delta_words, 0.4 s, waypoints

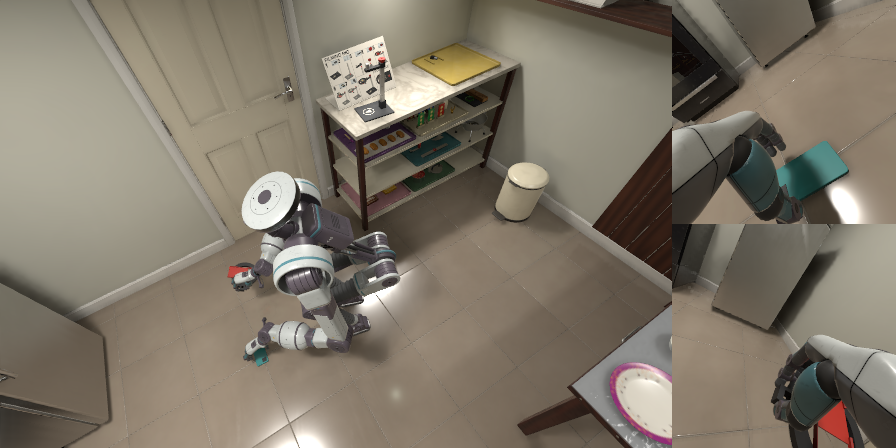R -763 1690 931, -34 94 -1, -94 -34 -1, 20, tips 21 37 153, 34 76 155, 8 77 154. L -679 1908 619, 0 100 0, 90 0 43, 84, tips 22 -6 153, 30 -110 155, 6 -110 154. Base. Camera 1976, -9 77 63, 99 11 0

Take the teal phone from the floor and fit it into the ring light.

R right 0 tipaway 0 close 15t504531489i497480493m499486494 L left 14 down 43 away 21 tipnear 2 tipright 1 close 1t500500500i500500500m500500500 B500500500
